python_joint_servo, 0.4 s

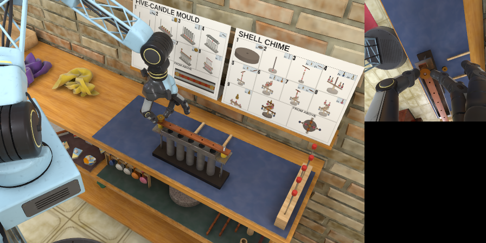R joints -69 62 -75 130 -103 -61 126, 552 98 205, 1 -1 -100, 100 0 1, 23, tips 0 -24 175, 30 95 176, 0 21 177, -30 95 176. Torso joints 594. Camera 79 -702 1078, 42 58 -70, 82 -57 1
arm.servo_j([-1.209, 1.085, -1.306, 2.268, -1.797, -1.058, 2.202])
arm.gripper.move(0.023)
arm.move_thumb(0.000, -0.024, 0.175)
arm.move_index(0.030, 0.095, 0.176)
arm.move_middle(0.000, 0.021, 0.177)
arm.move_ring(-0.030, 0.095, 0.176)
torso.move(0.594)

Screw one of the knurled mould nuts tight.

arm.servo_j([-1.200, 1.063, -1.292, 2.268, -1.817, -1.034, 2.002])
arm.gripper.move(0.025)
arm.move_thumb(0.000, -0.026, 0.175)
arm.move_index(0.030, 0.094, 0.176)
arm.move_middle(0.000, 0.023, 0.177)
